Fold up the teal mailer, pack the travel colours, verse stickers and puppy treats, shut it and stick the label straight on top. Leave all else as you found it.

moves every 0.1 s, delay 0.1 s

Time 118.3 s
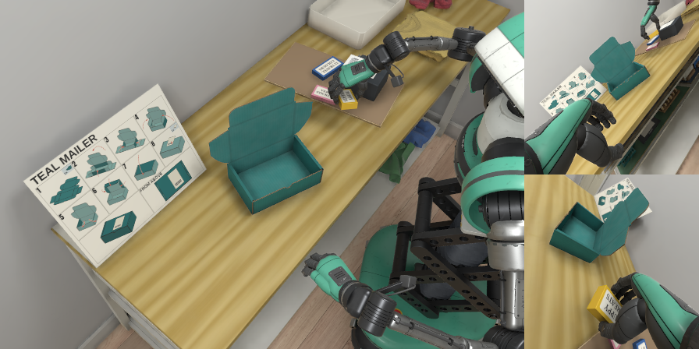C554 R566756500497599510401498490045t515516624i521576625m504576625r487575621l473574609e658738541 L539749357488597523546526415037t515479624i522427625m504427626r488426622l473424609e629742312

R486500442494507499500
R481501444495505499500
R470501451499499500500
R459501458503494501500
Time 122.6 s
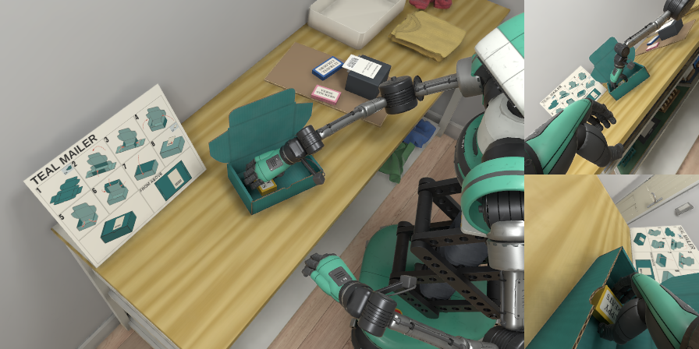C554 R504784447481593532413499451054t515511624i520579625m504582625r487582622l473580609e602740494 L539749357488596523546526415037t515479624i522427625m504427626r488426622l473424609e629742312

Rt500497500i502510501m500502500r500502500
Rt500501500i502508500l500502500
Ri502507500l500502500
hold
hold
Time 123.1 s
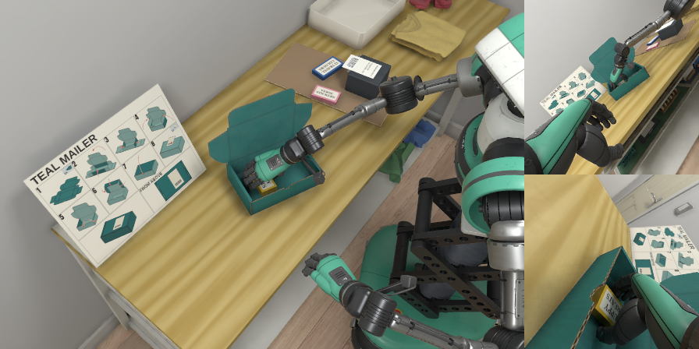C554 R504783447481593532413499451063t515508624i521587626m504585625r487585622l473587609e602741494 L539749357488596523546526415037t515479624i522427625m504427626r488426622l473424609e629742312

hold
Ri502504499
Ri502503499
Ri502502499
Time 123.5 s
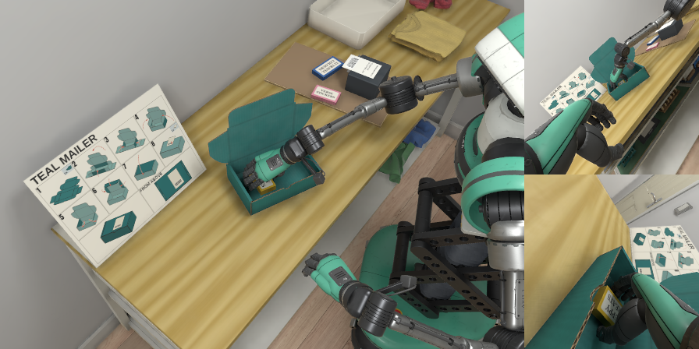C554 R504783447481593532413499451064t515508624i521589625m504585625r487585622l473587609e602741494 L539749357488597523546526415037t515479624i522427625m504427626r488426622l473424609e629742312

R500500500t500497500i501504500m500503500r500503500l500503500
R500480501t500491500i501508500m500508500r500508500l500507498
R501455501t500492500i501508500
R505442502500501500500t500496500i499501500
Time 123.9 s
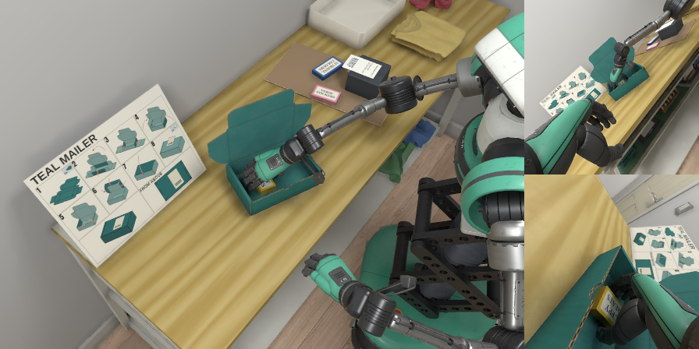C554 R504778448482593532413500451075t515503625i522595625m504590625r487591622l473592608e601738495 L539749357488597523546526415037t515479624i522427625m504427626r488426622l473424609e629742312

R513444505498503499500i499497501e495483513
R528459513495507498500i499496501
R543476521492511497500
R552490525490514497500
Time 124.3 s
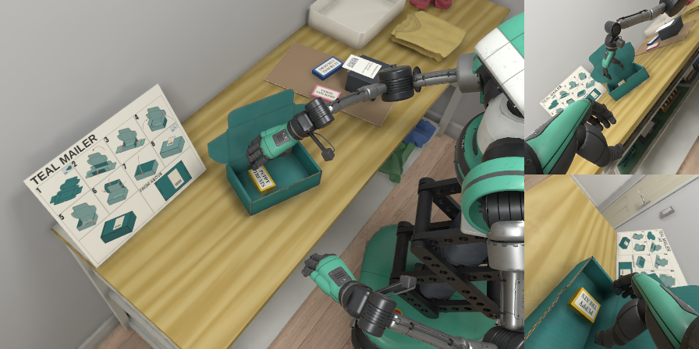C554 R512757451485595529409498458077t515501625i521594626m504592625r487593622l473594607e604736504 L539749357488596523546526415037t515479624i522427625m504427626r488426622l473424609e629742312

R555497526490514497500
R555501526490514496500
R555501526490515495500
R555501526490515496500
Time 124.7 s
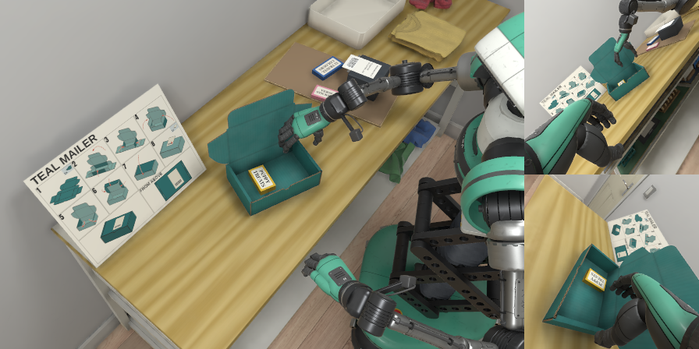C554 R535756462493599516402496478077t515501625i521593626m504592625r487593622l473594607e618745517 L539749357488596523546526415037t515479624i522427625m504427626r488426622l473424609e629742312

R554501528490515496500
R548501535492515496500
R540500543495516496500
R528500550498517497500
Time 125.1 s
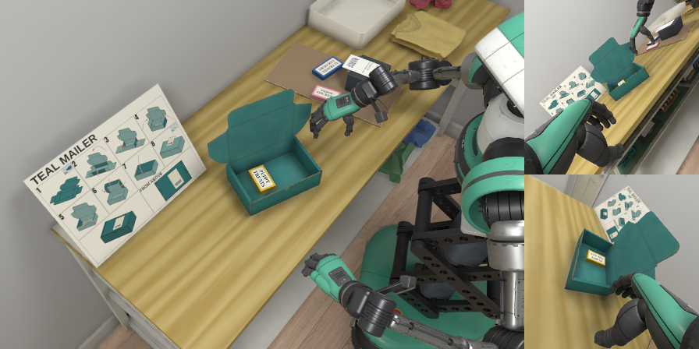C554 R557756476499600503400499501077t515501625i521593626m504592625r487593622l473594607e637748528 L539749357488596523546526415037t515479624i522427625m504427626r488426622l473424609e629742312

R516500555501517498500
R510500558502516498500
R508500559503516498500
R506500559504516498500
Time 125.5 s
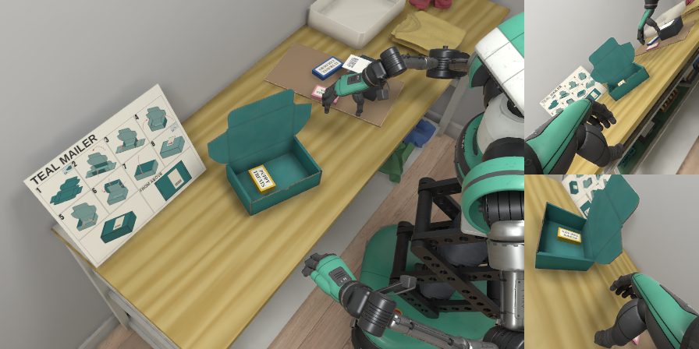C554 R564755500502600504403501525077t515501625i521593626m504592625r487593622l473594607e651743537 L539749357488596523546526415037t515479624i522427625m504427626r488426622l473424609e629742312

R504499559504516498500
R502499558503515498500
R498500559503515498500e510486510
R494502559504515498500e504488507
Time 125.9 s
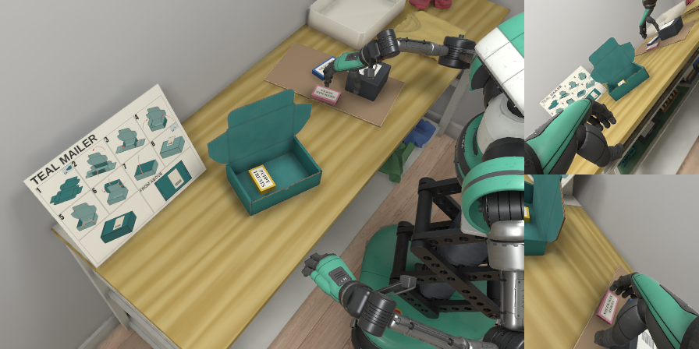C554 R566755525506600507412502547077t515501625i521593626m504592625r487593622l473594607e658737542 L539749357488596523546526415037t515479624i522427625m504427626r488426622l473424609e629742312

R490501559504515499500
R489501559504514499500
R489503558503514499500
R490510553503513500500
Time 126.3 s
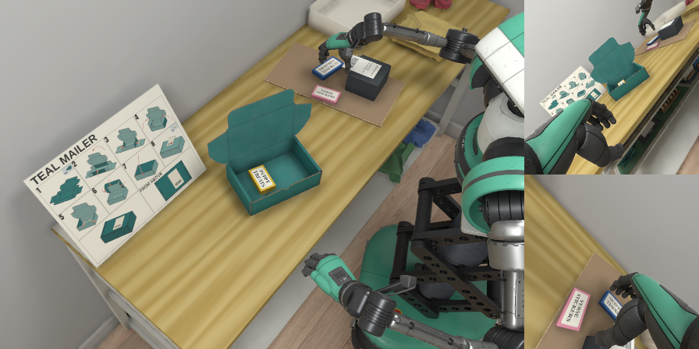C554 R562756551511599510424502565077t515501625i521593626m504592625r487593622l473594607e655735543 L539749357488597523546526415037t515479624i522427625m504427626r488426622l473424609e629741312

R491518545503511500500
R495515527503507500500
R498506510
hold
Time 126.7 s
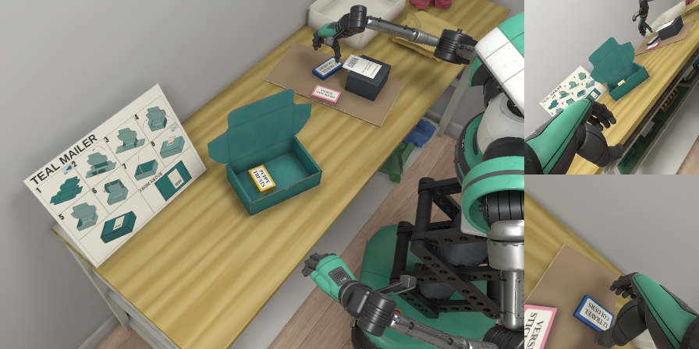C554 R560762567513599511434501575077t515501625i521593626m504592625r487593622l473594607e653735542 L539749357488597523546526415037t515479624i522427625m504427626r488426622l473424609e629741312

hold
hold
hold
R501514503500499500500
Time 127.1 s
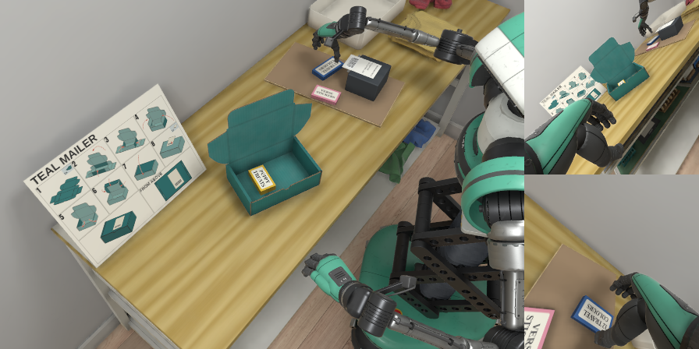C554 R560762567513598512434500575077t515501625i521593626m504592625r487593622l473594607e653735542 L539749357488597523546526415037t515479624i522427625m504427626r488426622l473424609e629741312

R503529505
R503536504
R501536502
R499532500
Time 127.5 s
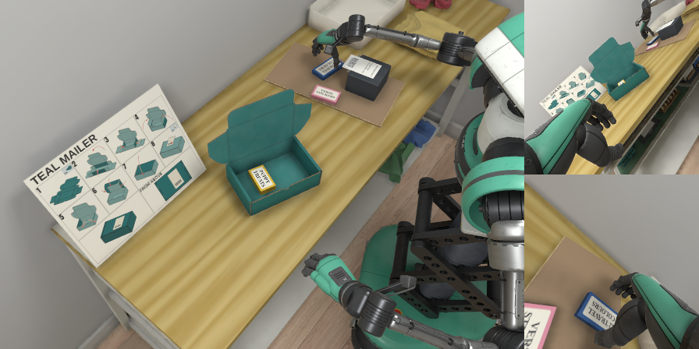C554 R561774569513598512433500574077t515501625i521593626m504592625r487593622l473594607e656739540 L539749357488597523546526415037t515479624i522427625m504427626r488426622l473424609e629741312

R499525499499500500500
R500513500
R501505500
hold
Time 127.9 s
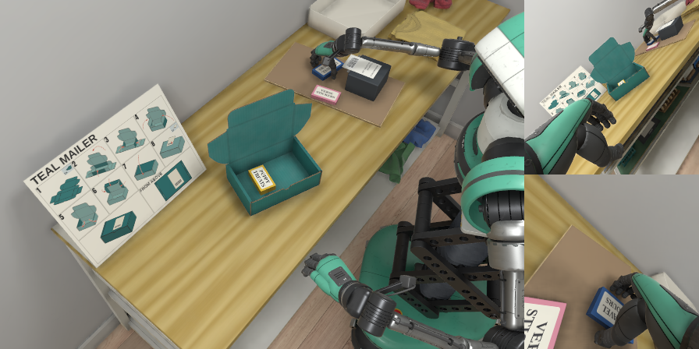C554 R560783569513599512433500574077t515501625i521593626m504592625r487593622l473594607e656741539 L539749357488596523546526415037t515479624i522427625m504427626r488426622l473424609e629741312

hold
Rt500502500i500498500m500497500r500497500l500491502
Rt500508500i500493500m500492500r500492500l500486502
Rt500512500i500489500m500488500r500488500l500484501
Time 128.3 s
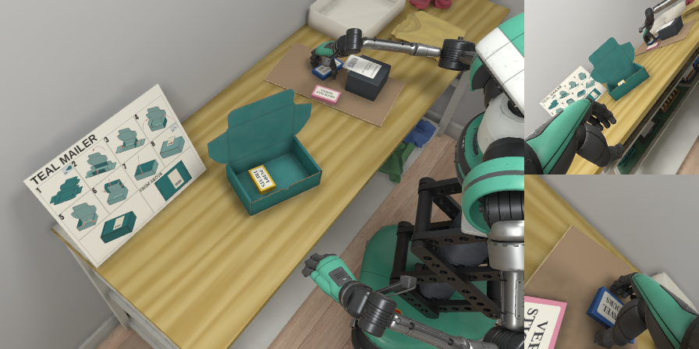C554 R561783569512599512433500574075t515501624i521593625m504589625r487590622l473585609e656741539 L539749357488596523546526415037t515479624i522427625m504427626r488426622l473424609e629741312

Rt500512500i500488500m500488500r500488500l500488500
Rt500512500i500488500m500488500r500488500l500495500
Rt501511500i500488500m500493500r500493500l500497500
Rt501499500i500488500m500501500r500499500
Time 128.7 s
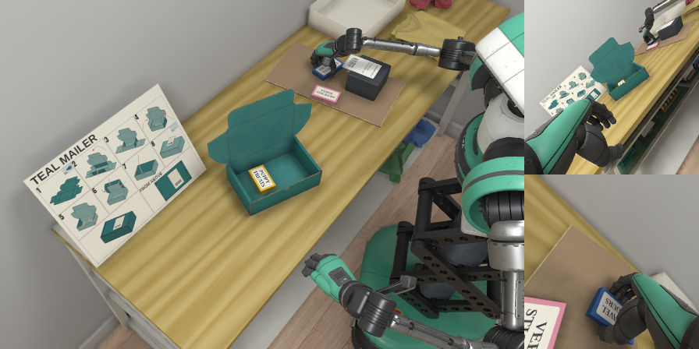C554 R560783569512599512433500574056t514510625i521585625m504577626r487576622l473575609e656741539 L539749357488596523546526415037t515479624i522427625m504427626r488426622l473424609e629741312

Ri500488500r500501500
Ri500488500r500501500
Rt500503500i500500499m500498500r500499500l500503500
Rt500508499i500498499m500497499
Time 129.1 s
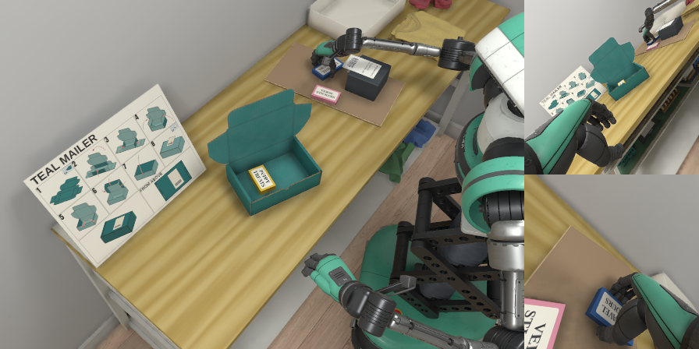C554 R560782569512599512433499574055t515509624i521581626m504578625r487577622l473574609e656741539 L539749357488597523546526415037t515479624i522427625m504427626r488426622l473424609e629741312

Rt500513499i500496499m500495499
Rt500513499i500494500r500498500
Ri500492500m500494499l500499500
Ri500492500r500497499
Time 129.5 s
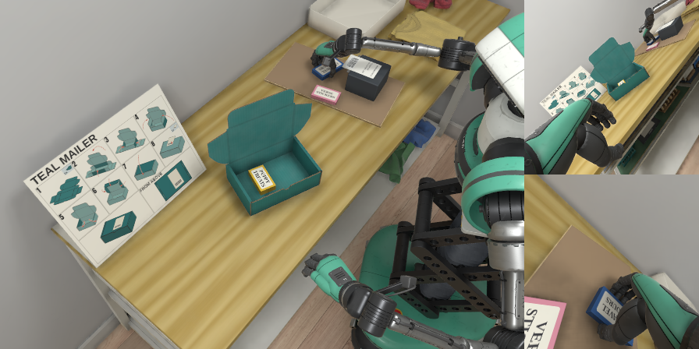C554 R560783569512599512433500574052t516513624i521581625m504578625r487577622l473576609e656741539 L539749357488596523546526415037t515479624i522427625m504427626r488426622l473424609e629741312

Rt500511499m500493499l500498500
hold
R501498499
R501476499e499491507
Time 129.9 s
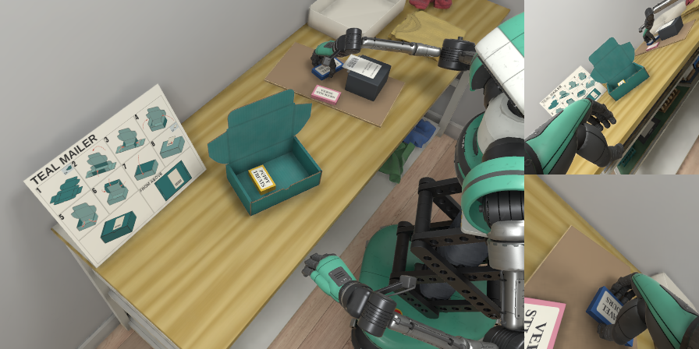C554 R561782569513599512433500574050t516513624i521579625m503577626r487577621l473574609e656741539 L539749357488597523546526415037t515479624i522427625m504427626r488426622l473424609e629741312

R501451499e497484510
R502438493500498500500
R504442482500495500500
R507462464499491500500t498512499m501494499r501498500
